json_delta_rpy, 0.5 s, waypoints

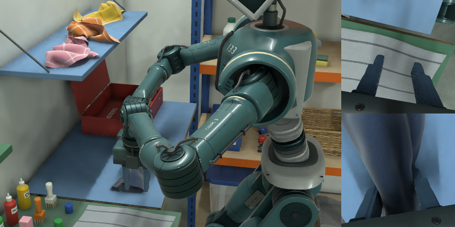R 399 29 15, 0 0 -100, 100 1 0, 39. L 342 242 93, 1 0 -100, -100 0 -1, 41. Base. Camera 58 1268 799, 17 -89 -42, -98 -19 0

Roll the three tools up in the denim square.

{"right": {"position": {"x": 0.0, "y": -0.2, "z": 0.3}, "grip": 0.44}, "base": {"forward": -0.1, "left": 0.0, "turn_left": 0.0}}
